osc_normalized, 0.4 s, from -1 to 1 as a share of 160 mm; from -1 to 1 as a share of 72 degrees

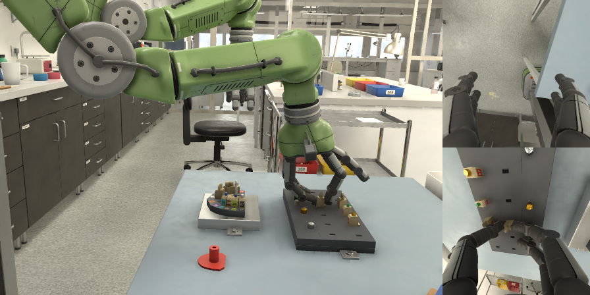R 542 -44 37, 22 15 -96, -97 16 -19, 9, tips 18 -25 146, 18 0 140, -18 8 146, -18 -99 132. L 453 333 157, 0 0 -100, 0 -100 0, 126, tips 18 74 147, 18 -74 147, -18 -74 147, -18 74 147. Base. Camera 307 -755 298, 9 97 -24, 100 -9 2

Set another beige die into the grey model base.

[0.001, 0.001, 0.026, 0.000, 0.000, 0.000, 1.00, 0.000, 0.009, -0.001, 0.000, -0.007, -0.001, 0.000, 0.000, 0.000, 0.000, 0.000, 0.000, 0.000, 0.000, 0.000, 0.000, 0.000, 0.000, -1.00, 0.000, 0.000, 0.000, 0.000, 0.000, 0.000, 0.000, 0.000, 0.000, 0.000, 0.000, 0.000, 0.000, 0.000, 0.000]
